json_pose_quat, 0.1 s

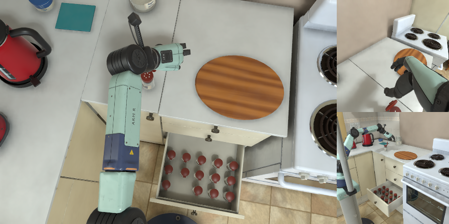R 154 -779 1059, 14 -48 -87, -96 -28 0, 61, tips 15 9 124, 24 85 125, 6 85 125, -10 40 66, -21 39 60. Camera 79 -357 1819, 5 -28 -96, -98 -17 0
{"arm": {"position": [0.154, -0.779, 1.059], "rotation": [0.154, 0.773, -0.579, 0.208], "gripper": 0.061, "thumb": [0.015, 0.009, 0.124], "index": [0.024, 0.085, 0.125], "middle": [0.006, 0.085, 0.125], "ring": [-0.010, 0.040, 0.066], "little": [-0.021, 0.039, 0.060]}}

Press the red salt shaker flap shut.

{"arm": {"position": [0.159, -0.774, 1.034], "rotation": [0.154, 0.774, -0.578, 0.207], "middle": [0.006, 0.084, 0.125]}}
